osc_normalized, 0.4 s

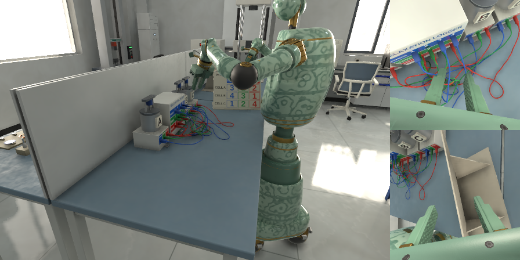R 310 -371 269, 37 55 -75, 24 -84 -50, 60. L 468 241 249, 35 -25 -90, -58 -81 0, 30. Base. Camera 131 1314 499, 28 -87 -40, -95 -31 1

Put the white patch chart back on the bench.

[0.000, 0.002, 0.001, 0.000, 0.000, 0.000, -0.09, -0.090, 0.511, 0.209, -0.007, 0.007, -0.098, 0.46, 0.000, 0.000, 0.000]
